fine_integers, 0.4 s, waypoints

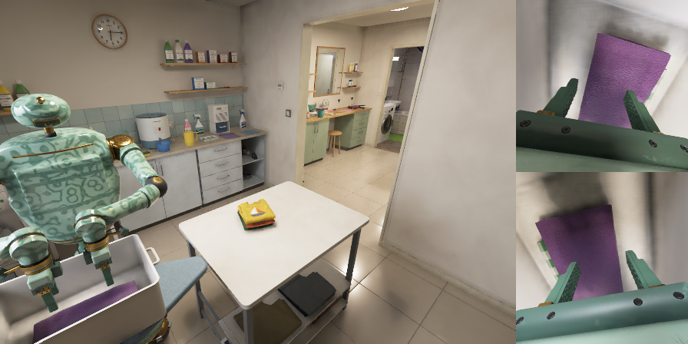R 494 -110 987, 8 -1 -100, -100 1 -8, 70. L 497 40 987, 8 -1 -100, 100 -1 8, 70. Base. Camera 1311 73 1637, -72 57 -40, 62 78 -2
49356,-11034,98701,-21718,21989,-907,6964,49677,3999,98744,21817,21634,801,7007,0,0,0

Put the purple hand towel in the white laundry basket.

49981,-11006,104471,-21263,21526,-1884,7874,50196,4022,104524,21312,21132,1705,7757,26,-6,1
